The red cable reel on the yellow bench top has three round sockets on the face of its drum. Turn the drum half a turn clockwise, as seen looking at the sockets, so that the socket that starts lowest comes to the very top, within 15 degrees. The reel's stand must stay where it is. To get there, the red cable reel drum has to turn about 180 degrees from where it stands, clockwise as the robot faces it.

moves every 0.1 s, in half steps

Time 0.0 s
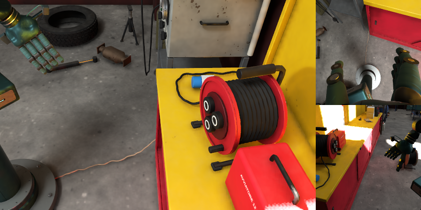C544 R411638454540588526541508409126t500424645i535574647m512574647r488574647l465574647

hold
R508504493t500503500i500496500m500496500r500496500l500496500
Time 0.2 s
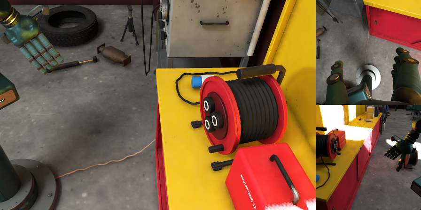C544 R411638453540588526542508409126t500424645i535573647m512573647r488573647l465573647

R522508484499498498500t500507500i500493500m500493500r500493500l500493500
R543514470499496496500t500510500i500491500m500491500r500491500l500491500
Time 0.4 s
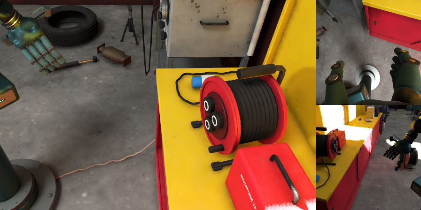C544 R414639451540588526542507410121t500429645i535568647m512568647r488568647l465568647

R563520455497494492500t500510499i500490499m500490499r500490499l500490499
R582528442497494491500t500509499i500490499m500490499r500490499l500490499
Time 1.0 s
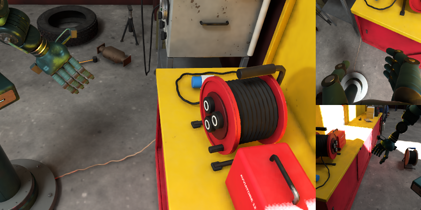C544 R441648433548583528552498415088t500442645i535548646m512548646r488548646l465548646

R601536431492484477500t500508500i500488500m500488500r500488500l500488500
R603536430489484474500t500509500i500488500m500488500r500488500l500488500
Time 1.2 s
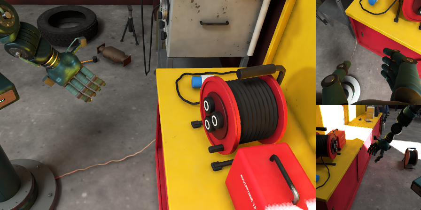C544 R452652426553580528557491418078t500446645i535541647m512541647r488541647l465541647

R603534430488484472500t500510500i500489500m500489500r500489500l500489500
R604532432486484473500t500511500i500495500m500495500r500495500l500495500
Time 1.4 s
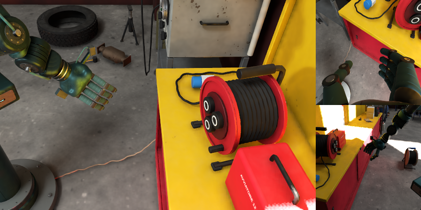C544 R462655418559576528560482422066t500450645i535535647m512535647r488535647l465535647

R603534430486482471500t500511500i500495500m500495500r500495500l500495500
R604534432483482470500t500511500
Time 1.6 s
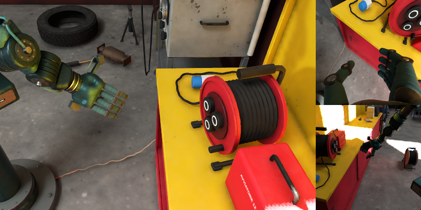C544 R473658412564571529563473428059t500456645i535533647m512533647r488533647l465533647

R605536432483482468500t500511500i500497500m500497500r500497500l500497500
R605532436480482467500t500503500
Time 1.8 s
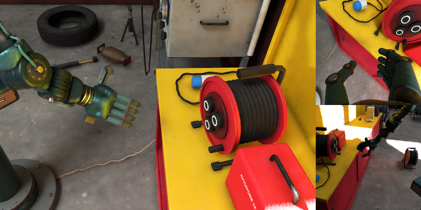C544 R484662405569566529564461434052t500461645i535532647m512532647r488532647l465532647

R603532437477484465500t500512498i500494499m500494499r500494499l500494499
R605532438477484464500t500502500i500499500m500499500r500499500l500499500
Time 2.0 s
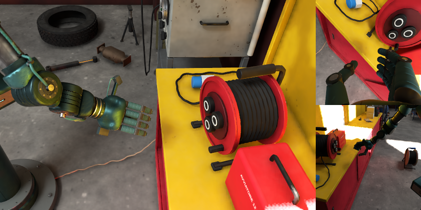C544 R494665398575560528563449441046t500465644i535529646m512529646r488529646l465529646

R608534439474484462500t500504500
R608534439472484461500
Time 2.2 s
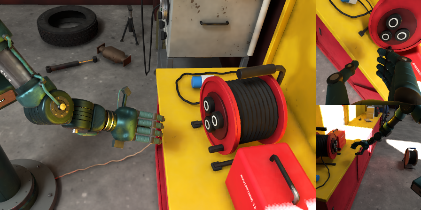C544 R505668392581553527559436450046t500466644i535530646m512530646r488530646l465530646

R609534441470486457500
R602530446470488457500i500501500m500501500r500501500l500501500
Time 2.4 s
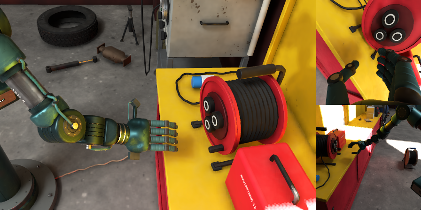C544 R516672386586544527551424460046t500466644i535530647m512530647r488530647l465530647

R593528451471488459500
R578520462474492467500
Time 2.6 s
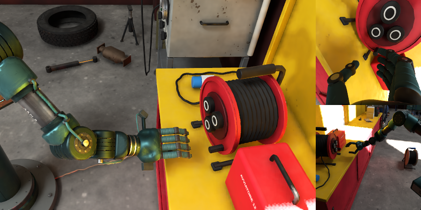C544 R525674381590535527542414470046t500467644i535530647m512530647r488531647l465531647

R556516472481494475500
R536508488488498483500
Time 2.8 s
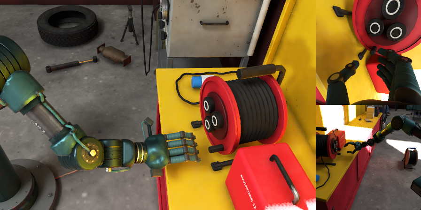C544 R530676378592530526536410477046t500467644i535531647m512531647r488531647l465531647

R515504495495500491500
hold
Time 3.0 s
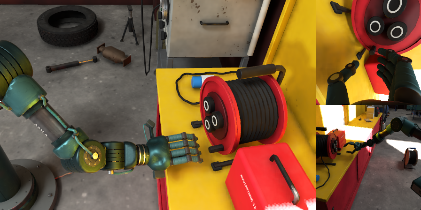C544 R531676378592528526534409478046t500467644i535531647m512531647r488531647l465531647

hold
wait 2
R503500501
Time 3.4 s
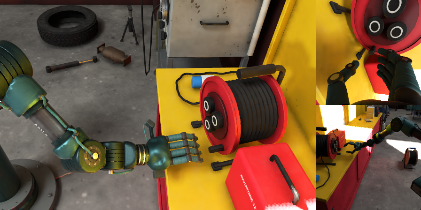C544 R531676378593528526534409478046t500467644i535531647m512531647r488531647l465531647

R517500505t500504500i500496500m500496500r500496500l500496500
R531502510t500505500i500495500m500495500r500495500l500495500
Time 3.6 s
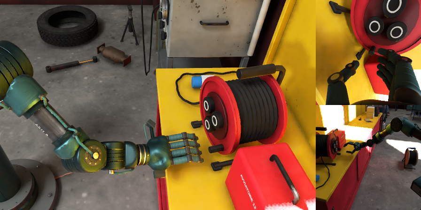C544 R532676379593528526534409477045t500467644i535530647m512530647r488530647l465530647

R541502513t500505500i500495500m500495500r500495500l500495500
R542502511t500505500i500495500m500495500r500495500l500495500
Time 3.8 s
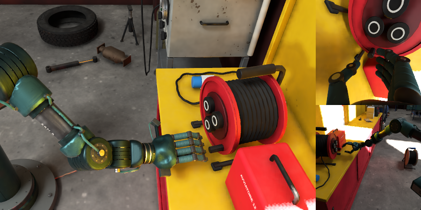C544 R536676380593528526534409478039t500470644i535526646m512526646r488526646l465526646

R540502512t500505500i500495500m500495500r500495500l500495500
R537502510t500505500i500495500m500495500r500495500l500495500
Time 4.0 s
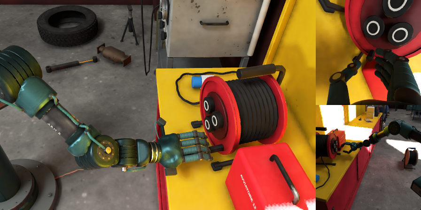C544 R541676381593528526534409478033t500472644i535524646m512524646r488524646l465524646

R532504508t500505500i500495500m500495500r500495500l500495500
R528502507t500505500i500495500m500495500r500495500l500495500
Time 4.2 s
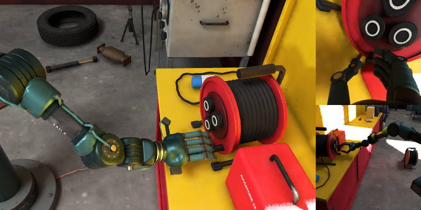C544 R544677382593528526534409477028t500475644i535521646m512521646r488521646l465521646

R522502507t500505500i500495500m500495500r500495500l500495500
R517502507t500505500i500495500m500495500r500495500l500495500
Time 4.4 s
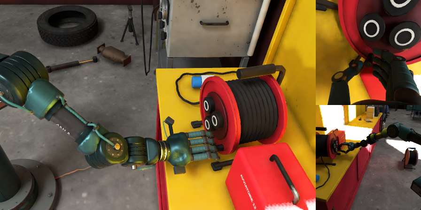C544 R547677383593528526534409477023t500477644i535518647m512518647r488518647l465518647

R514500504t500505500i500495500m500495500r500495500l500495500
R509500501t500502500i500495500m500495500r500495500l500495500
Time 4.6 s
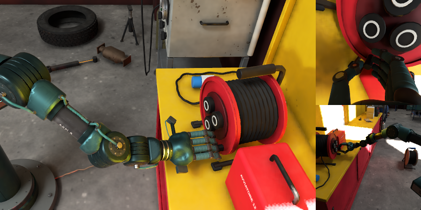C544 R548677383593528526534409478018t500479645i535515647m512515647r488515647l465515647

R504500501t500500499i500495500m500495500r500495500l500495500
R502500499i500495500m500500499r500501500l500495500
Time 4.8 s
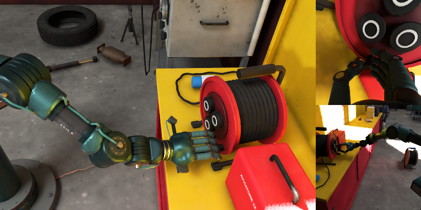C544 R548677383593528526534409477017t500479645i535512647m512513647r488513647l465512647

R502500499500498500500i500495500m500501500r500501500l500495500
Rt500501500i500495500l500495500
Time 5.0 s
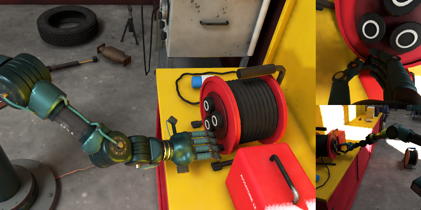C544 R549677383593528526534409478018t500478644i535509647m512513646r488514647l465509647

Rt500500501i500495500l500495500
Rt500506498i500499499m500498499r500497499l500499499
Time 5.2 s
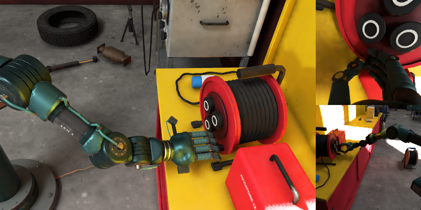C544 R549677383592528526534409478019t500478644i535506647m512514647r488514647l465506647

R499504503504502501500t500509497i500499499m500496499r500496499l500499499
R498508507511504502500i500500499l500500499
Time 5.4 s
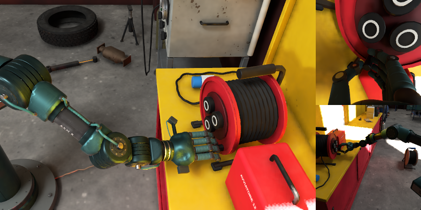C544 R549677383592527526534409477016t500479644i535506646m512513646r488514647l465506646

R495514517521506505500t500509497i500499499m500496498r500495498l500499499
R492522526530508508500t500509497i500498499m500494498r500493497l500498499
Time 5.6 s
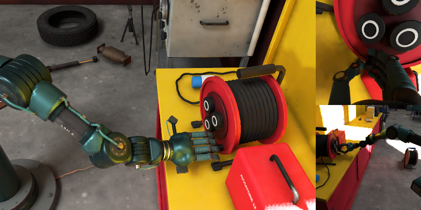C544 R548678384593527526534411470015t500481643i535505645m512514647r488515647l465505645

R491526535540512512500t500510496m500493497r500491496
R490528544547514513500t500511496i500498499r500489496l500498499
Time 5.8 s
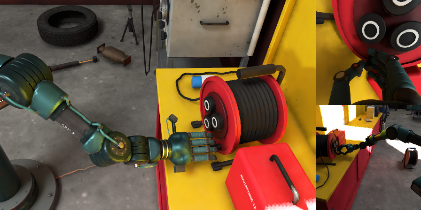C544 R547680387593527526536417457014t500483643i535504645m512513646r488516647l465504645

R487524549551514514500t500512495i500498499m500492497r500488496l500498499
R486520551552514516500t500512495i500498499r500487495l500498499
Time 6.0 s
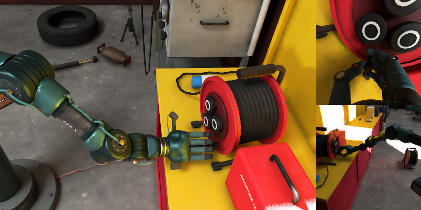C544 R546683392593527526537428442013t500484643i535503644m512513646r488516647l465503644

R487514553552514516500t500512495i500497499m500491497r500485495l500497499
R486510558552514516500m500490497r500484494
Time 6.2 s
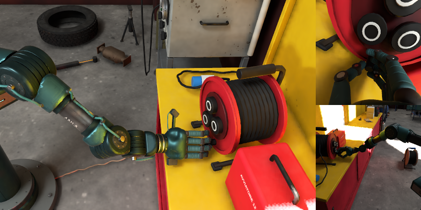C544 R545684396593527526537441428012t500485642i535502644m512513646r488517648l465502644

R486502556552516516500r500483494
R486496558554516515500
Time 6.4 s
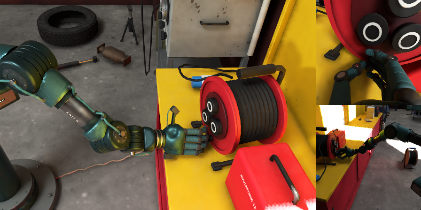C544 R544685401593527526535457417011t500486642i535501644m512512646r488517648l465501644

R486490558554514515500i500499500r500482493l500499500
R487484553551514514500t500510496r500481493
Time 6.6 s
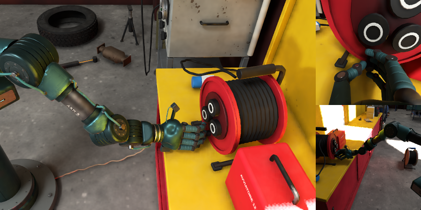C544 R542684407593527525532475409010t500486642i535500644m512512646r488517648l465500644

R487478553551514514500i500499500m500490497l500499500
R488472551551514514500t500509497r500480492
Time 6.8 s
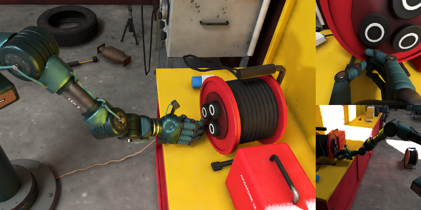C544 R541683411593527525528493404010t500487642i535500644m512511646r488517649l465500644

R489466548552514516500i500499500l500499500
R490462544552514516500m500490496r500479491
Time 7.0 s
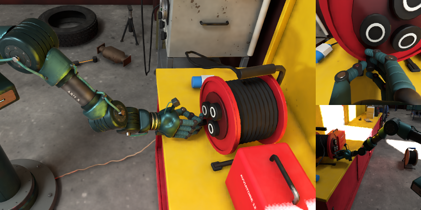C544 R540680416593527526523512403009t500487642i535499644m512511647r488517649l465500644

R491458541551516514500
R492454537551516514500
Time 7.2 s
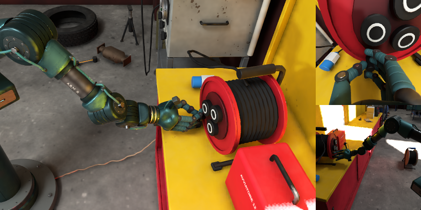C544 R539676419593527525517530406009t500488641i535499644m512510646r488518649l465499644

R492448532553516513500
R494446525553516513500
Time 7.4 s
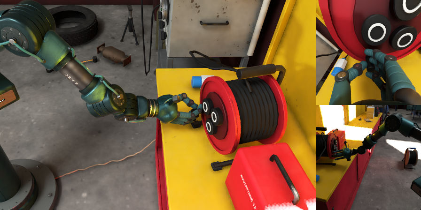C544 R538672422593527525510548413008t500488641i535499644m512510646r488518649l465499644

R496444520551516514500t500507498m500492497r500480491
R497442516551516514500
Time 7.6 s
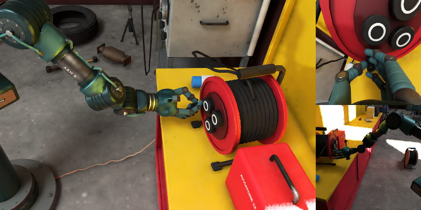C544 R537667424593527525502563422008t500488641i535499644m512509646r488518649l465499644

R499440509551516514500
R499438503551514514500
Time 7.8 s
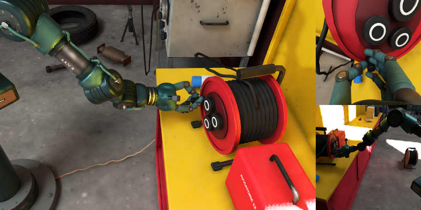C544 R537662425593527525495576435008t500488641i535499644m512509646r488519649l465499644

R501440497551514514500t500505499m500493497r500480492
R503442490550516515500
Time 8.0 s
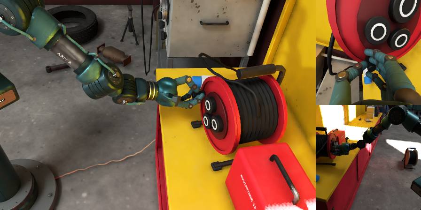C544 R537656425593527526488586451008t500488641i535499644m512509646r488519649l465499644

R506446485550516515500
R506448481550516515500r500479491
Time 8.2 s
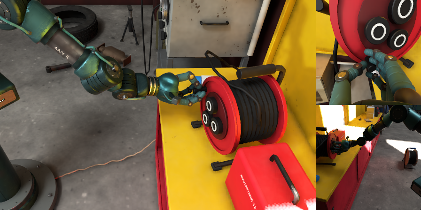C544 R538651424593528526481593468008t500488642i535499644m512510646r488519649l465499644

R507452478549516513500r500478491
R507458477544514512500
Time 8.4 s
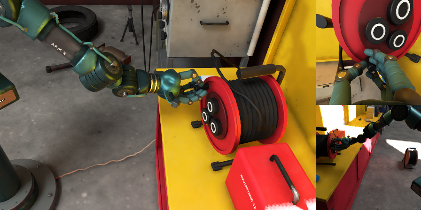C544 R538646422593528526475596486008t500488642i535499644m512510646r488518649l465499644

R505468479535512509500
R505474483526508508500
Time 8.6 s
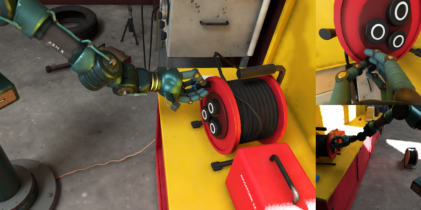C544 R539643419593528526471596500009t500488642i535499644m512510647r488518649l465499644

R503484490517506505500m500492496r500477490
R502490495
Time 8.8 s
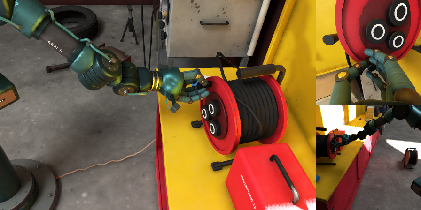C544 R539641418593528526469595507009t500488642i535499644m512510647r488518649l465499644

hold
Rt500505499r500479491
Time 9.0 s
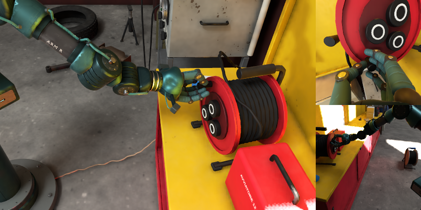C544 R539641418593528525469595508009t500487642i535499644m512510647r488518648l465499644

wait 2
R499500503t500503499m500495498r500488496
R498500501t500501500m500499500r500499500
R496500501t500499500i500501500m500501500r500501500l500501500
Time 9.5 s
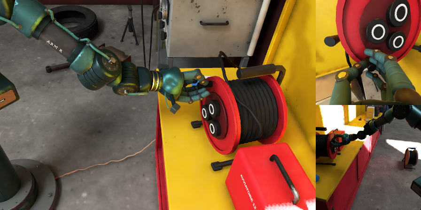C544 R539641418593528525469595508010t500487643i535499644m512511647r488519649l465499644

R494500500
R487502498t500498500i500502500m500500499r500499499l500502500
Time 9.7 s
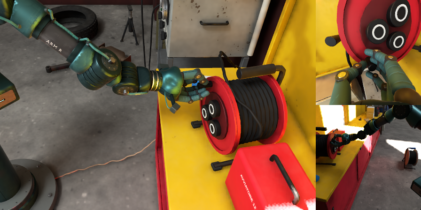C544 R539641418593528525470595508013t500487643i535499643m512513648r488521649l465500643

R477502495i500502500m500500499r500499499l500502500
R463502492t500495500i500505500m500502498r500503499l500505500
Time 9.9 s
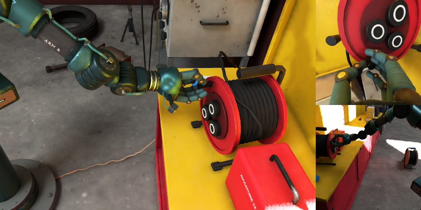C544 R537641417593528525469595508014t500486643i535501643m512514648r488521649l465501643

R451500487498498501500t500490501i500514502m500508498r500505498l500514502
R446494485491496510500t500487501i500520502m500513498r500507498l500520502
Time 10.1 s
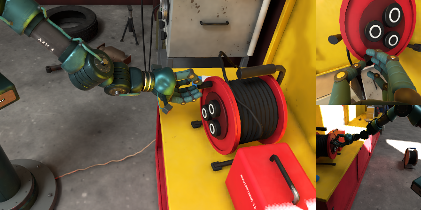C544 R532640416593528525469595508019t500483643i535505644m512516646r488523648l465505644

R448488484483494519500t500485501i500520502m500513500r500507499l500520502
R451480487478492522500t500484501i500518502m500511501r500508500l500518502
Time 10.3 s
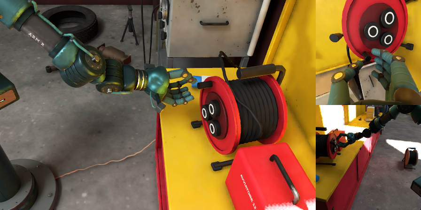C544 R527639415590534525464593502033t500475644i535518645m512525646r488528647l465518645

R451482487477490525500t500484501i500516501m500510501r500509500l500516501
R451482487477490525500t500485501i500515501m500511501r500510500l500515501
